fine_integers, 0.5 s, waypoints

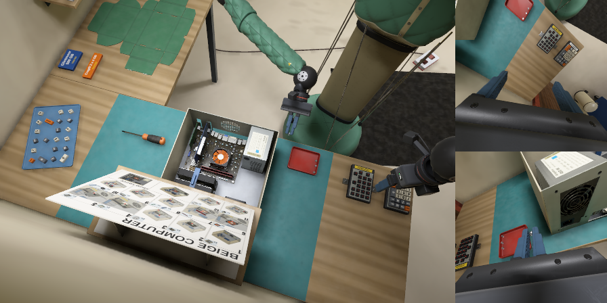R 590 -88 120, 79 30 -54, 27 -95 -14, 8. L 694 254 402, 0 0 -100, -69 72 0, 93. Base. Camera 1111 16 1138, -28 -23 -93, -61 80 -1
59015,-8776,12024,-25387,-2476,-13523,776,69413,25439,40152,11688,-29121,-27,9280,0,0,0

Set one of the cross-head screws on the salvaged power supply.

59821,-14801,15852,-20305,-1938,-18750,0,69347,25343,40224,11687,-29132,-29,9280,8,-9,-3
